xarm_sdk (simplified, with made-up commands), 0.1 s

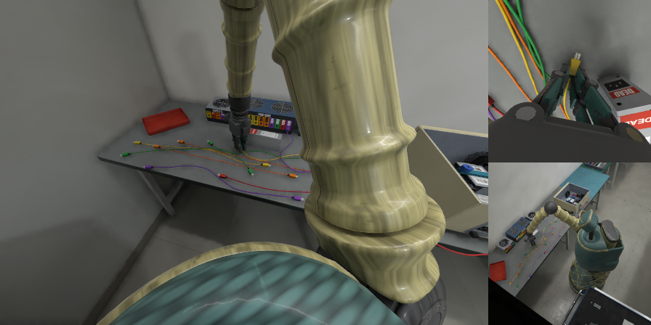R 651 -284 24, 0 1 -100, 14 -99 -1, 12. Base. Head -27 46. Camera 122 -37 527, 62 -31 -72, -45 -89 0
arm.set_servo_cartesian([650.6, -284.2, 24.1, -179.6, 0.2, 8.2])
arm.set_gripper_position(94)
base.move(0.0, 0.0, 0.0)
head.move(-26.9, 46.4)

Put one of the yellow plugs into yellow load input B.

arm.set_servo_cartesian([650.8, -284.5, 28.8, -179.6, 0.1, 8.2])
arm.set_gripper_position(0)
base.move(-0.1, 0.0, 0.0)
head.move(-26.7, 46.4)
